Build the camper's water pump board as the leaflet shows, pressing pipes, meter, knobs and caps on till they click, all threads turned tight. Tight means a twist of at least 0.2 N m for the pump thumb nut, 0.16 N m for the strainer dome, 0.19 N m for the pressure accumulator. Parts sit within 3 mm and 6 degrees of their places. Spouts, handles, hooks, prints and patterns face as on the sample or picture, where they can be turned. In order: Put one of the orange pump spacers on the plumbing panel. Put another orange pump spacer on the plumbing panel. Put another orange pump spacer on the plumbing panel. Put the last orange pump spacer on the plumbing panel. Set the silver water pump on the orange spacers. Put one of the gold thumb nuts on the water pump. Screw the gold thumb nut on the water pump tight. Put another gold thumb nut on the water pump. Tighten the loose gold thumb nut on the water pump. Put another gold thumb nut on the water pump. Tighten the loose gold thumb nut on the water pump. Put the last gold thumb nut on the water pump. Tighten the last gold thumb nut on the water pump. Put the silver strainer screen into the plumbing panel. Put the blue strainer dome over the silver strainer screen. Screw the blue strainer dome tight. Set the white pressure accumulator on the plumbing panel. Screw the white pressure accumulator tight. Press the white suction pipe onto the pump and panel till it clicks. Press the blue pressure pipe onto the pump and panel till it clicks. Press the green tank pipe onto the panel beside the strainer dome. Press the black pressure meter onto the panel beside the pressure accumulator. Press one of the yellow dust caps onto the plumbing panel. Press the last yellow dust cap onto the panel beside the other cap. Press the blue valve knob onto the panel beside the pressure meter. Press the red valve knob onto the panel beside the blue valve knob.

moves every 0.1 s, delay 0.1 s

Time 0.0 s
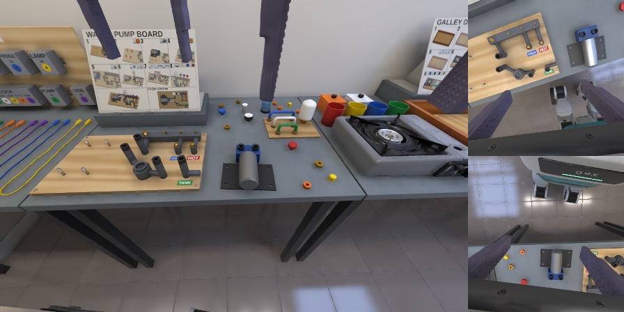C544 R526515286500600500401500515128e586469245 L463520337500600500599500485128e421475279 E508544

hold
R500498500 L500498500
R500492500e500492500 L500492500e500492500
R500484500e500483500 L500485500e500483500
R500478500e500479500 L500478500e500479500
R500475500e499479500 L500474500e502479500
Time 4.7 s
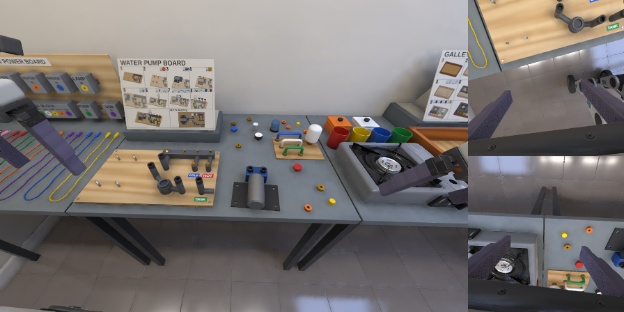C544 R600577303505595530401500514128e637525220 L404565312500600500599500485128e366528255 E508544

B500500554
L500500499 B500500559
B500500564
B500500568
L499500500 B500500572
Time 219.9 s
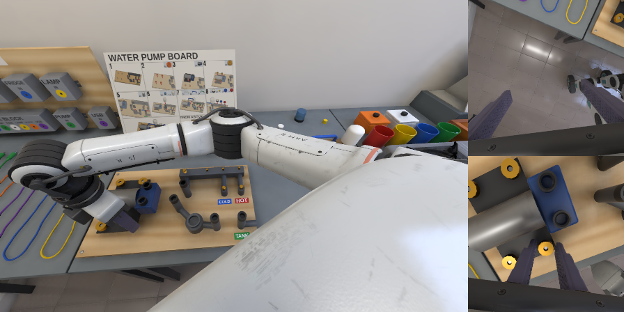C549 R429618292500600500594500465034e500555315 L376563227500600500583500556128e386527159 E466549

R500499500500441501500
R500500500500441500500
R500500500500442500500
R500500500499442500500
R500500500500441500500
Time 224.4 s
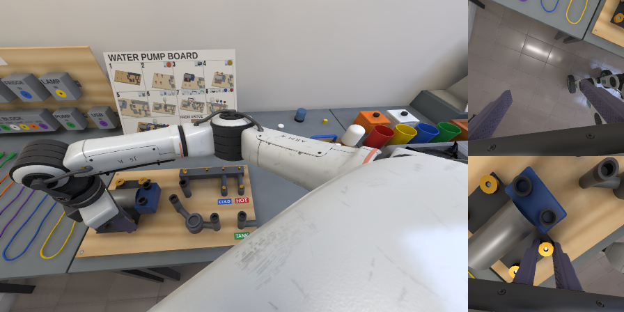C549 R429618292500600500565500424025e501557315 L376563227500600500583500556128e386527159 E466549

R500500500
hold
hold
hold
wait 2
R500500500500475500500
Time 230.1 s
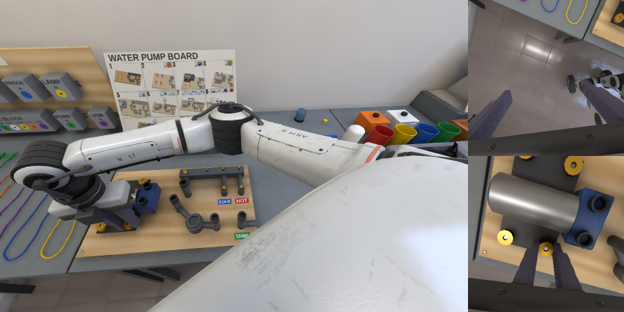C549 R429618292500600500599500511025e500553316 L376563227500600500583500556128e386527159 E466549

R500500500500553500500
R500500500500533500500
R500500500500513500500
hold
hold
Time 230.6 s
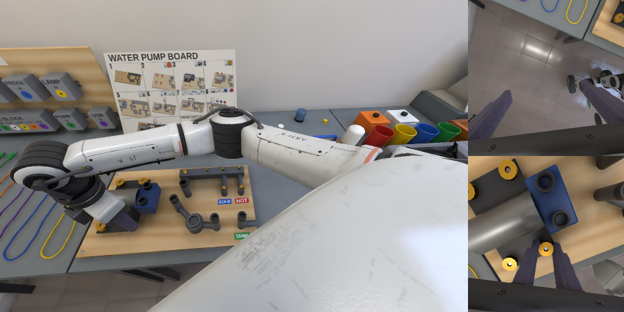C549 R429618292500600500588500452025e501555315 L376563227500600500583500556128e386527159 E466549

R500500500500502500510
R500500500500502500509
hold
hold
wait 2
R500498500
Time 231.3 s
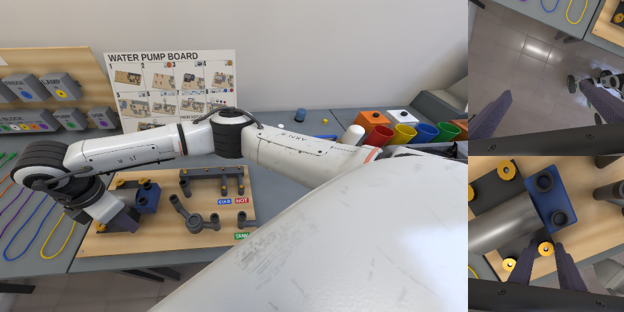C549 R429618292500600500587500451034e500555315 L376563227500600500583500556128e386527159 E466549

R500487500
R500474500
R504464502
R511460506500500500514
R524469514
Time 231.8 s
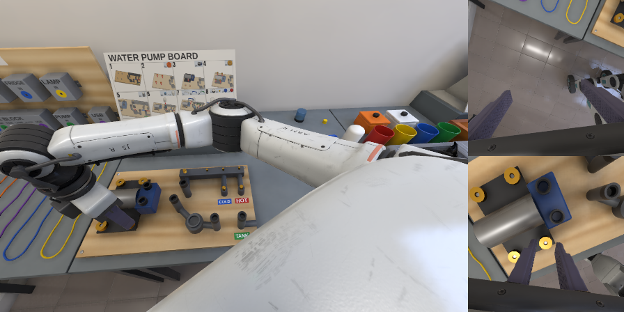C549 R430608293500600500587500450034e500550317 L376563227500600500583500556128e386527159 E466549

R538482522e534487530
R549490529e545480535
R554493532499499499500e554487533
R555495534e557495527
R555496535500499499500e558499521
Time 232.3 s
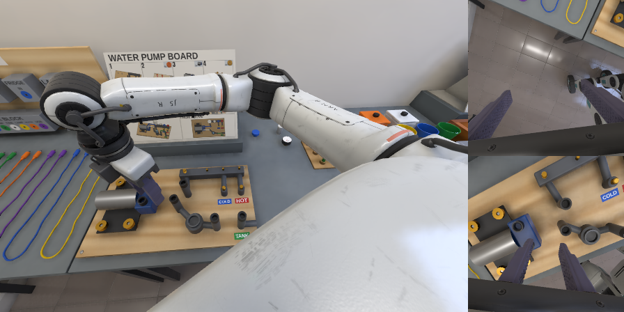C549 R451597305499600500587501451048e521542332 L376563227500600500583500556128e386527159 E466549

R554497536500499499500
R553499537
R553502539500499499500
R552504540500499499500
R551506540500499499500
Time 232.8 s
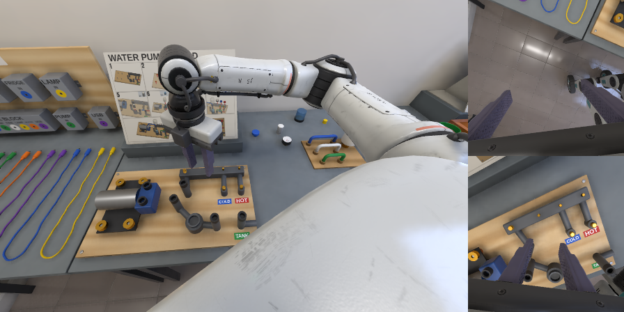C549 R481596326499600500588501452048e554542340 L376563227500600500583500556128e386527159 E466549

R550506541500499499500
R548507542
R547508543
R547509543500499499500
R546509544
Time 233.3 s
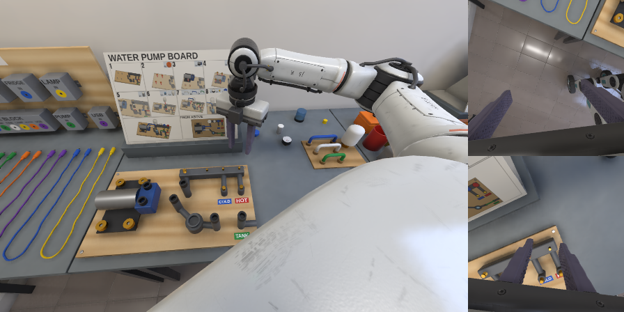C549 R509600349500600500589500453048e582542335 L376563227500600500583500556128e386527159 E466549

R545509545501499500500
R544510545
R543511547
R542512548501499499500e504497498
R540513548
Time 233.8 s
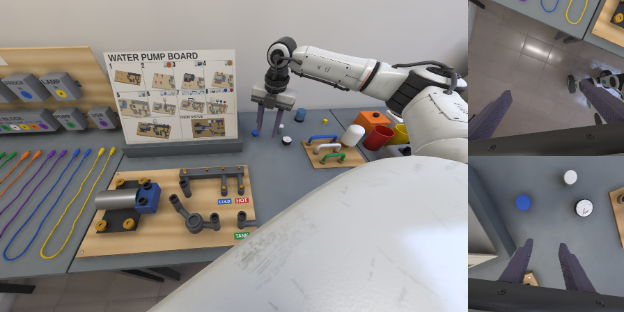C549 R534605374499600499589500455048e594542329 L376563227500600500583500556128e386527159 E466549

R537512546501499500500
R529510537
R520507526
R509504514
hold
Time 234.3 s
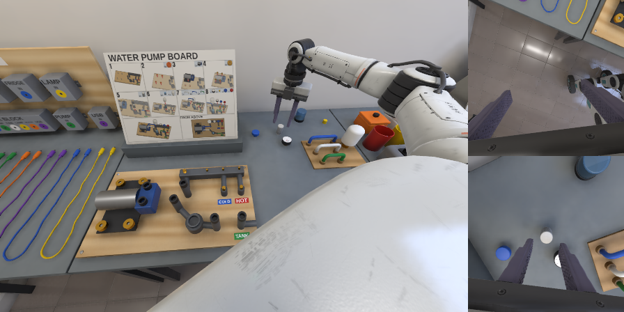C549 R552611395499600499590500456048e590543331 L376563227500600500583500556128e386527159 E466549

hold
hold
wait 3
R499500500
hold
hold
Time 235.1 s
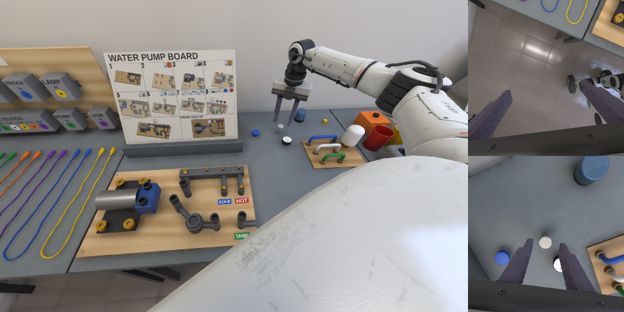C549 R553612397500600500590500456048e590543331 L376563227500600500583500556128e386527159 E466549

hold
R500509501
R500518501
R500521501
R500519501
R500512500
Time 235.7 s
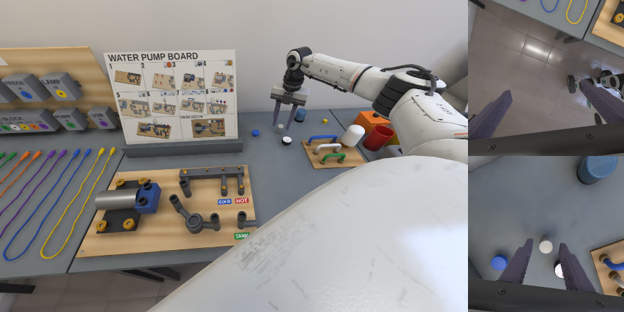C549 R552618397500600500590500456048e589545331 L376563227500600500583500556128e386527159 E466549

hold
hold
R501500500500500500497
hold
hold
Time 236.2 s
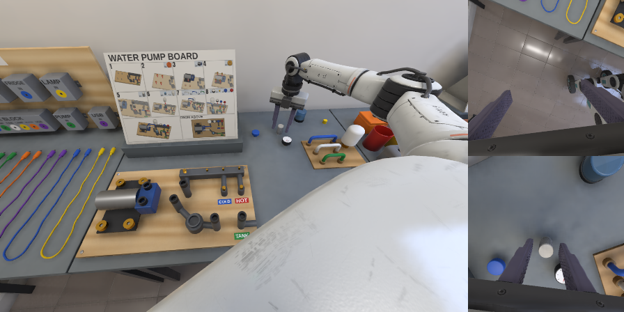C549 R553621397500600500590500456048e588546331 L376563227500600500583500556128e386527159 E466549

R500500500500500500497
hold
R500500500500500500497
hold
R500500500500500500497
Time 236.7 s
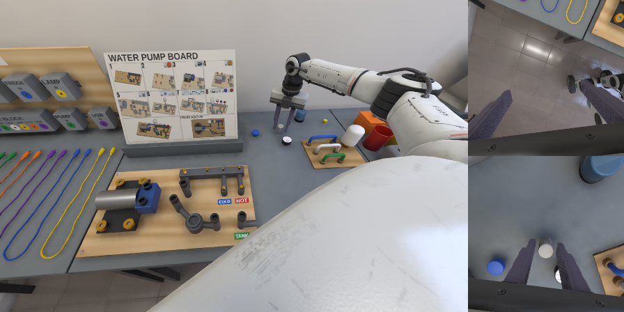C549 R553621397500600500590500456039e588546331 L376563227500600500583500556128e386527159 E466549

hold
R500500500500500500497
hold
R500500500500500500497
hold
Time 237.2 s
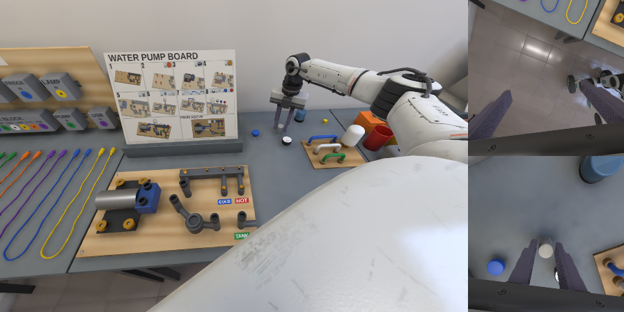C549 R553621397500600500590500456030e588546331 L376563227500600500583500556128e386527159 E466549

R500500500500500500497
hold
R500500500500500500497
hold
R500500500500500500497
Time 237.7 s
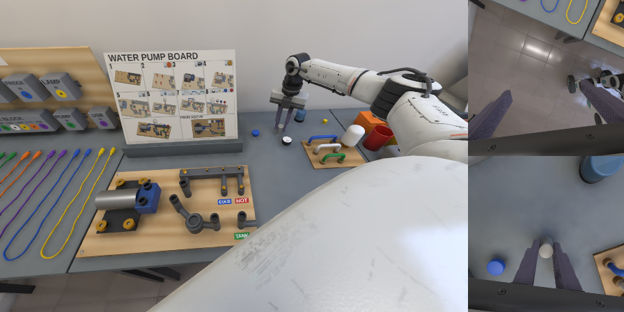C549 R553621397500600500590500456024e588546331 L376563227500600500583500556128e386527159 E466549

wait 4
R497489497
R493479491500499500500
R484477479500498500500
R474480466500497500500
R468482458500497500500
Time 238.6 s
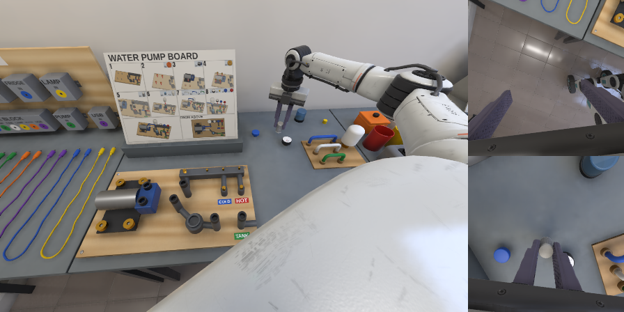C549 R549614392500600500590500457024e591544330 L376563227500600500583500556128e386527159 E466549

R464482454499497500500
R462483451499497500500
R462484450499496500500
R462485450499496500500e493495505
R461487451499497500500
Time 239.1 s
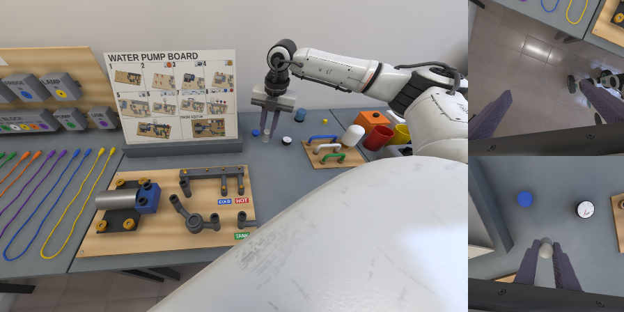C549 R530604367500600501593500463024e594542329 L376563227500600500583500556128e386527159 E466549

R461488451499497500500
R461489450498496501500
R462493449498496501500
R461498449499496500500
R461501450499496500500
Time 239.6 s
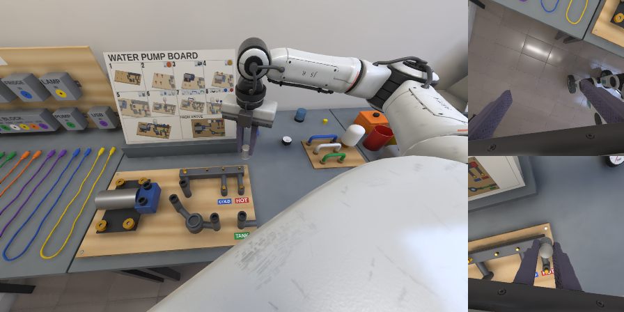C549 R508598339500600500595500470024e582542335 L376563227500600500583500556128e386527159 E466549

R461502450499496500500
R462504450499497500500
R462506450500497501500e447505504
R462508451500496501500e446505500
R464508453499496500500e445506495
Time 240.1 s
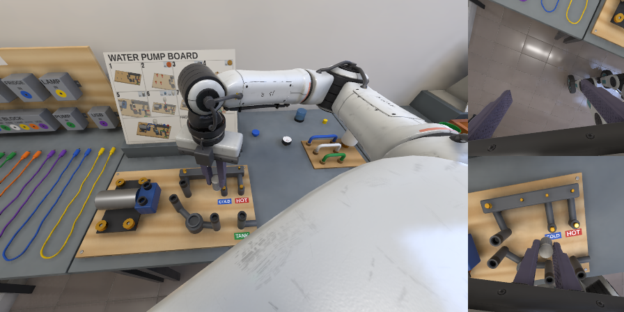C549 R487600311500600501597500476024e555545340 L376563227500600500583500556128e386527159 E466549

R472509463e456504493
R481508475499499501500e472506493
R490504488e487504496
R497501496500499501500
R500500500
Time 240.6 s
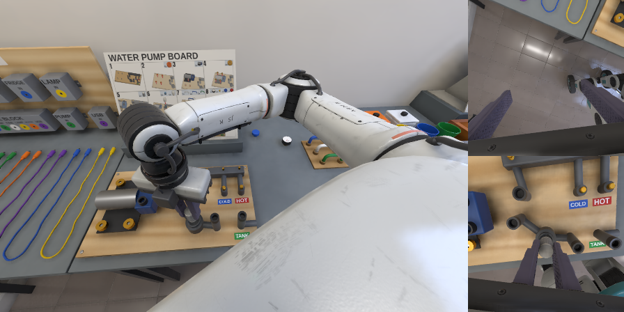C549 R474604294500600500598500480024e534547337 L376563227500600500583500556128e386527159 E466549

hold
hold
hold
hold
R501500500
hold
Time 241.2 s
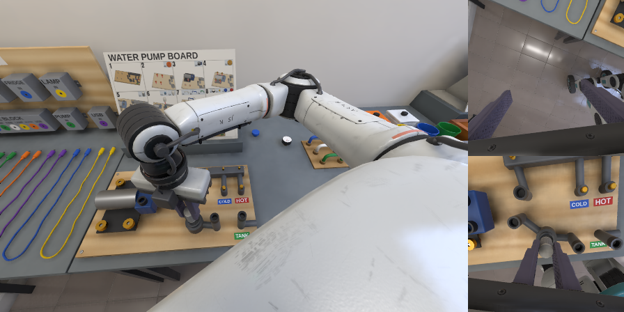C549 R474604294500600500598500481024e534547337 L376563227500600500583500556128e386527159 E466549

hold
hold
R500506500
R500512500
R501514500
R500512500
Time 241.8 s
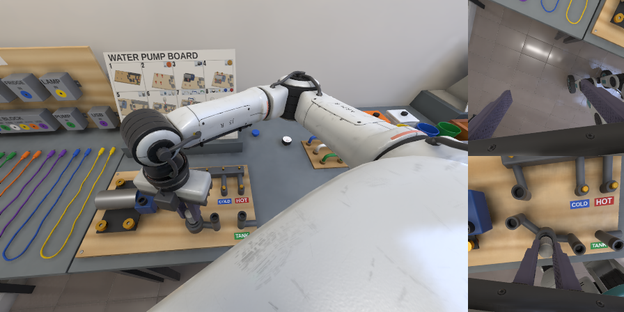C549 R474606294500600500598500481024e535548337 L376563227500600500583500556128e386527159 E466549

R500507500
hold
hold
R500500500500500500512
hold
hold
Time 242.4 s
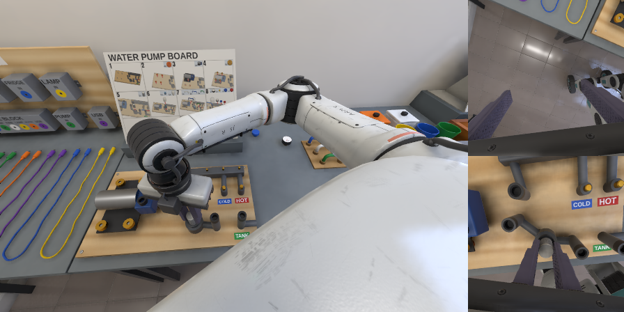C549 R474609294500600500598500481024e535550337 L376563227500600500583500556128e386527159 E466549

hold
hold
hold
R500498500
R501488501
R502478503500500500532
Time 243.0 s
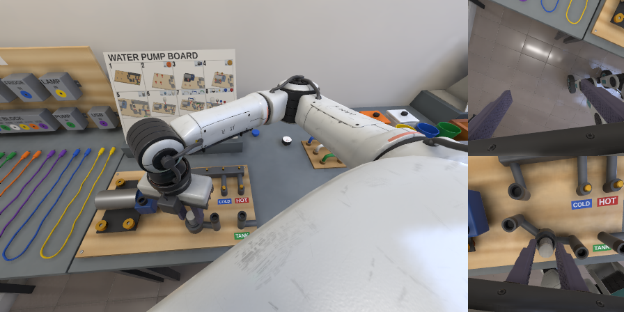C549 R474608294500600500598500481036e535550337 L376563227500600500583500556128e386527159 E466549

R509477511
R518481521501499499500
R528488534502498499500
R537494544503497499500
R541497548503497500500
